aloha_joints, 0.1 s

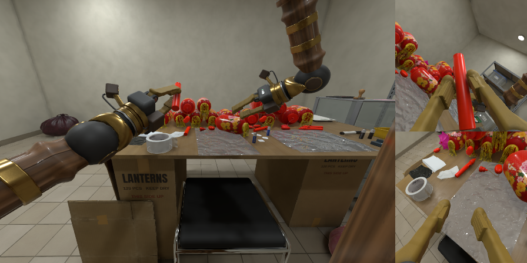R joints 134 21 -58 123 114 -80 60, 380 -526 154, 85 6 -52, -22 -86 -47, 35. L joints 51 -7 112 72 -5 -15 115, 458 -291 215, 18 -93 32, -47 20 86, 18. Torso joints 274. Head -46 18. Camera 152 -67 241, 66 -68 -32, -72 -70 1
[0.885, -0.130, 1.960, 1.255, -0.081, -0.262, 2.012, 0.18, 2.331, 0.369, -1.020, 2.154, 1.991, -1.396, 1.042, 0.35, 0.274, -0.802, 0.311]

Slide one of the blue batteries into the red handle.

[0.865, -0.142, 1.946, 1.291, -0.171, -0.288, 1.889, 0.08, 2.259, 0.452, -1.111, 2.104, 2.009, -1.435, 0.845, 0.35, 0.274, -0.802, 0.311]
